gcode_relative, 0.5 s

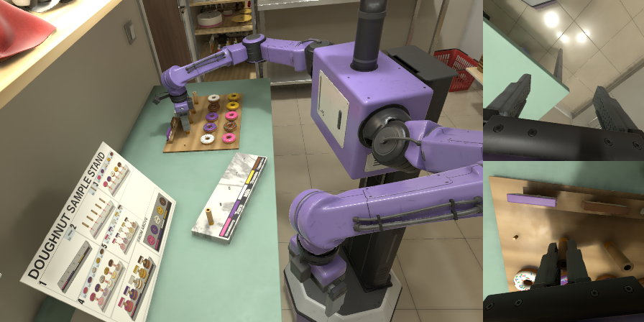R 567 -390 49, 0 0 -100, 7 -100 0, 15. L 334 440 171, 0 0 -100, -34 94 0, 94. Base. Camera 472 741 780, -7 -76 -65, -98 18 -10

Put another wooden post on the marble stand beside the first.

T1 G91 G1 X-15.3 Y82.6 Z34.2 A0.1 B0.0 C16.0 S9.5
